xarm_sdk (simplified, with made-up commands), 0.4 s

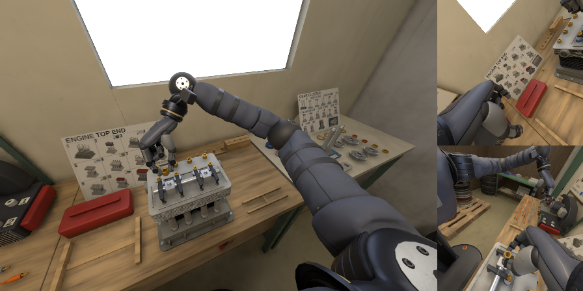R 429 -4 331, -37 -2 -93, -7 100 0, 5, tips 16 33 125, 16 60 126, 7 45 62, -10 43 56, -22 42 51. L 470 371 351, -1 0 -100, -91 42 1, 43, tips 15 -7 125, 15 -87 126, 6 -43 74, -10 -40 66, -21 -39 60. Base. Head -23 39. Camera 129 -33 625, 72 -31 -63, -39 -92 0
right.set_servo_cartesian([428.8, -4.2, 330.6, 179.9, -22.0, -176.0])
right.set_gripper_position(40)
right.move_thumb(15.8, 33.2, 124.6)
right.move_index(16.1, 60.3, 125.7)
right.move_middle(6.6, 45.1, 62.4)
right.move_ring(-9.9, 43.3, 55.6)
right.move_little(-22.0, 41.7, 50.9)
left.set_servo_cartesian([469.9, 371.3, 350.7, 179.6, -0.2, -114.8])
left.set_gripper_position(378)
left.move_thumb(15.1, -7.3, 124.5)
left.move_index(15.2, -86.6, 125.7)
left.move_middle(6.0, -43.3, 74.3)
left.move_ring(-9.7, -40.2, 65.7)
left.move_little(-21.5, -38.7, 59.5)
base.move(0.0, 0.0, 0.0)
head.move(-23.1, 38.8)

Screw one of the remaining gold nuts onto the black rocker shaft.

right.set_servo_cartesian([431.1, -4.4, 314.7, 179.9, -22.0, -176.0])
right.set_gripper_position(0)
right.move_thumb(16.4, 45.6, 120.9)
right.move_index(17.3, 48.7, 122.0)
right.move_middle(6.6, 44.5, 62.7)
right.move_ring(-9.9, 42.8, 55.8)
right.move_little(-21.2, 40.8, 51.7)
left.set_servo_cartesian([470.0, 371.3, 350.6, 179.6, -0.2, -114.8])
left.set_gripper_position(376)
left.move_thumb(15.3, -7.1, 124.7)
left.move_index(15.2, -86.8, 125.7)
left.move_middle(6.0, -43.3, 73.6)
left.move_ring(-9.8, -39.5, 64.9)
left.move_little(-21.3, -38.6, 59.5)
head.move(-23.0, 38.9)
